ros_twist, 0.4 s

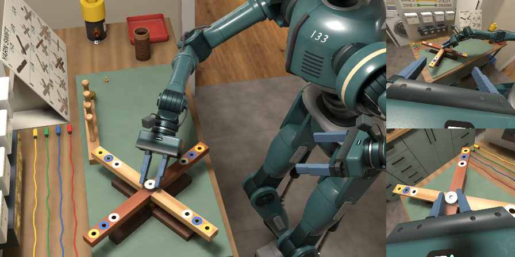R 593 116 121, 52 63 -58, 77 -64 -1, 29. L 297 346 330, 64 -66 -39, -75 -66 -12, 110. Base. Camera 846 1062 1221, -26 -68 -69, -93 37 0

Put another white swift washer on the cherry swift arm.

right_twist: {linear: {x: 0.000, y: 0.000, z: -0.010}, angular: {x: 0.00, y: 0.00, z: 0.00}}
right_gripper: {position: 0.023}
left_twist: {linear: {x: 0.000, y: 0.000, z: 0.000}, angular: {x: 0.00, y: 0.00, z: 0.00}}
left_gripper: {position: 0.110}
cmd_vel: {linear: {x: 0.000, y: 0.000}, angular: {z: 0.000}}
